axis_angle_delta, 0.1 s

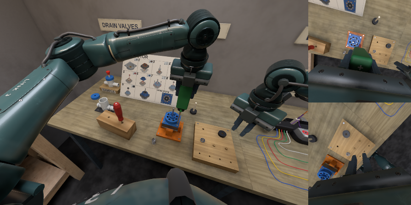R 398 -239 179, 0 0 -100, -74 -67 0, 18. L 461 -39 266, 21 -1 -98, -13 -99 -2, 42. Base. Head 10 41. Camera 113 14 515, 74 13 -66, 17 -99 0

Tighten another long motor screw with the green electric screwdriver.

right position: 0.0 0.0 0.0; rotation: 0.35 0.92 0.17 0.1
left position: -0.1 0.0 0.0; gripper: 3.2
base: 0.0 0.0 0.0
